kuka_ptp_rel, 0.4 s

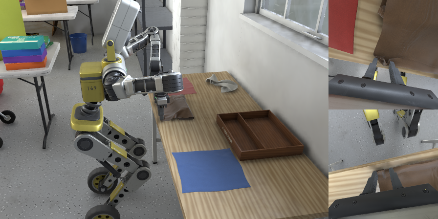R joints 109 36 -114 137 -88 70 -83, 279 -112 24, 0 0 -100, 0 100 0, 33. L joints 110 30 -114 134 94 -68 100, 279 89 24, 0 0 -100, 0 -100 0, 33. Torso joints 220. Base. Camera 51 -1626 866, 14 87 -47, 99 -16 0

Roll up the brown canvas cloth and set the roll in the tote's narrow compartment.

R: PTP_REL {A1 3.19, A2 0.95, A3 2.92, A4 0.41, A5 5.50, A6 1.84, A7 2.13}
R: GRIP(43.9)
L: PTP_REL {A1 3.27, A2 4.11, A3 2.40, A4 2.31, A5 4.48, A6 -2.48, A7 -2.45}
L: GRIP(36.2)
